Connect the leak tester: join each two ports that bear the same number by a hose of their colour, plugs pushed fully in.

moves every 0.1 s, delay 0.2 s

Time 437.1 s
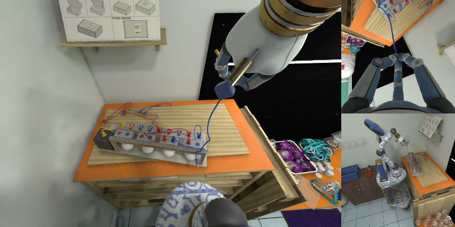C545 R533537318506582557463449578000t500495648i505504649m494504649e538542224 E497546

hold
hold
hold
hold
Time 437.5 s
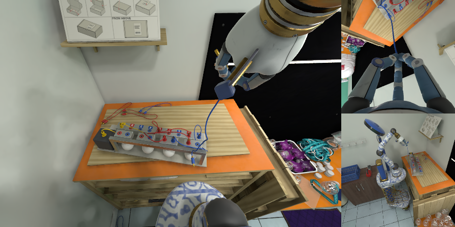C545 R533537318506582557463449578000t500495648i505504649m494504649e538542224 E497546

hold
hold
hold
hold
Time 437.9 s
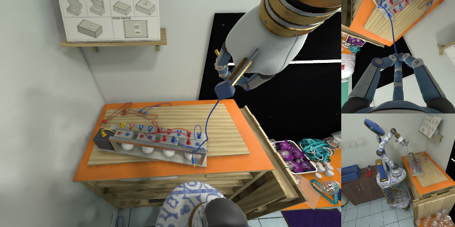C545 R533537318506582557463449578000t500495648i505504649m494504649e538542224 E497546

hold
hold
hold
hold
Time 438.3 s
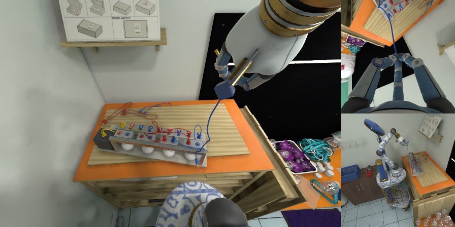C545 R533537318506582557463449578000t500495648i505504649m494504649e538542224 E497546

hold
hold
hold
hold
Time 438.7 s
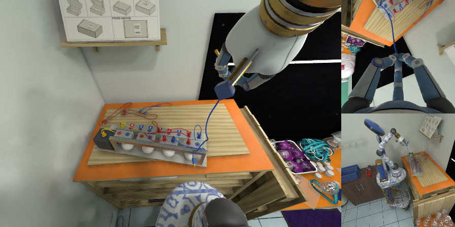C545 R533537318506582557463449578000t500495648i505504649m494504649e538542224 E497546

hold
hold
hold
hold
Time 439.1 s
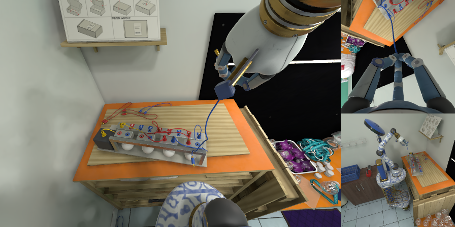C545 R533537318506582557463449578000t500495648i505504649m494504649e538542224 E497546

hold
hold
hold
hold
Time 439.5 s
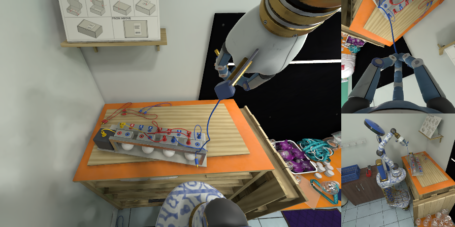C545 R533537318506582557463449578000t500495648i505504649m494504649e538542224 E497546

hold
hold
hold
hold
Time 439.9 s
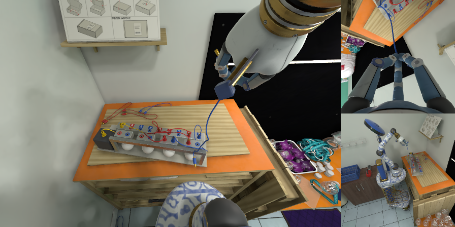C545 R533537318506582557463449578000t500495648i505504649m494504649e538542224 E497546

hold
hold
R507500502499497496500
R516499504499494491500
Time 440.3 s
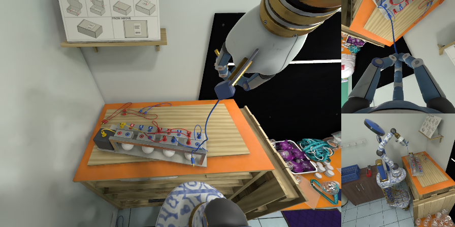C545 R533537318506582557463449578000t500495648i505504649m494504649e538542224 E497546

R528499507498489486500
R537498509496486481500
R542498510495484478500
R543498511494484477500
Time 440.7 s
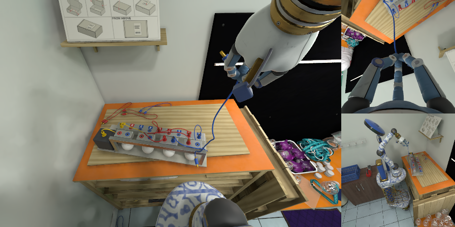C545 R542536320512582556446458573000t500495648i505504649m494504649e542540227 E497546

R543499511493483476500
R542499513493483476500
R540499519493483476500
R538500525493482476500
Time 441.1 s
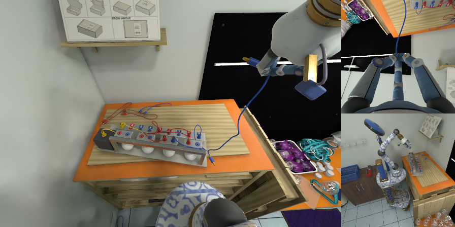C545 R560536325525580554419487558000t500495648i505504649m494504649e547539231 E497546

R533501534493481477500
R526502540494482478500
R518504546496483480500
R511504548497484482500
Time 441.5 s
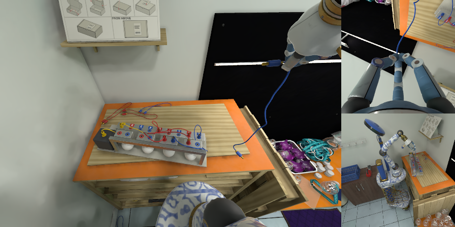C545 R576536338537576554408521533000t500495648i505504649m494504649e550536240 E497546

R508504550498484483500
R506505551499485484500
R506505551499486484500t500516491
R505505551498486483500
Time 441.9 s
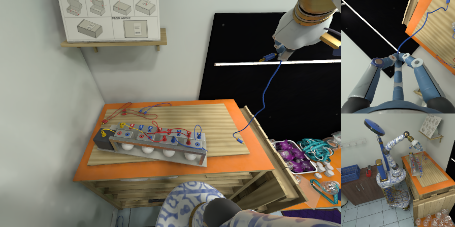C545 R581538359542568560412546508000t500495648i505504649m494504649e549533251 E497546

R505505551498486483500
R506505551498487483500
R506504551498487482500i479486485
R505504551498488482500
